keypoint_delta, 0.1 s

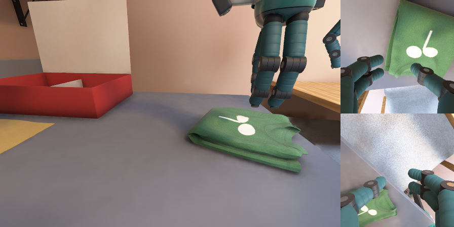R 376 15 319, -1 100 0, 67 0 -75, 34, tips 0 -26 146, 12 25 147, -12 25 147. L 138 53 223, 1 100 1, 31 -1 95, 41, tips 0 30 145, 12 -29 147, -12 -29 147. Base. Head 8 22. Camera 966, 0 37 93, 100 0 0

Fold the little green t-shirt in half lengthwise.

R505498498508500499496500501t500500500i500500500m500500500 L487501508509500496491500504t500500500i500500500m500500500 B500500500
